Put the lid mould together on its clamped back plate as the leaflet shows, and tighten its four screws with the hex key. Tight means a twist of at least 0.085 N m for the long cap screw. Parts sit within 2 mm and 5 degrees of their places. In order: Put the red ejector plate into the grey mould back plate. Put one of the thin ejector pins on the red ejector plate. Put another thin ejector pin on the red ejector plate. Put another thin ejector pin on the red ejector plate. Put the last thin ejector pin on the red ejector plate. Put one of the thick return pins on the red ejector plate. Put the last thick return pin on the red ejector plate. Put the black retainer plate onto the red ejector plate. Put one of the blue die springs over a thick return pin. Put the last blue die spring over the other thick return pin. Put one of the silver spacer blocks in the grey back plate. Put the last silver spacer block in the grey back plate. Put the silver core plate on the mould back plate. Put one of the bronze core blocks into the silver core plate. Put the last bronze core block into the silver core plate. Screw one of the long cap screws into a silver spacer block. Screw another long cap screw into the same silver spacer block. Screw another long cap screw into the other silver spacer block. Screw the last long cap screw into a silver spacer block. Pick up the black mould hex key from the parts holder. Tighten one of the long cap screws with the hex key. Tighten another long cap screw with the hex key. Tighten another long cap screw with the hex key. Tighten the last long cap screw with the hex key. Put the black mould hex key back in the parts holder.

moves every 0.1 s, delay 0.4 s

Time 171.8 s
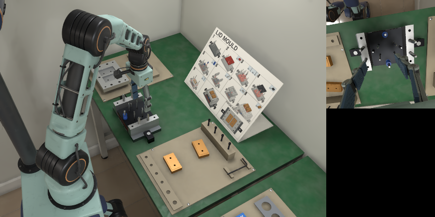C547 R477726484501600501437500578085e455604417

R471500546501471500500
R472500546501471500500
R472501545501472500500
R471501545501472500500
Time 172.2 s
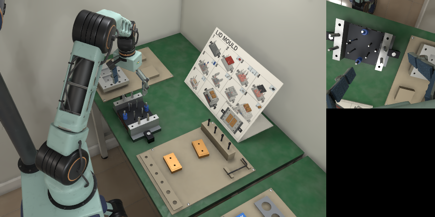C547 R464726503500600500411500545138e456611429

R472502545501472500500
R472503544501473500500
R476508539501476500500
R480515532501481500500
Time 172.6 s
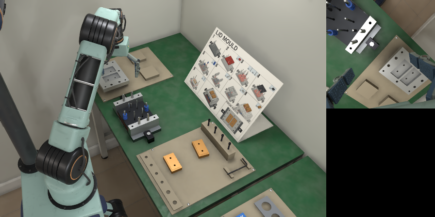C547 R451726524500600500400500502138e455623443

R488524520501488500500
R494530510502493500500
R498531503
R500527501
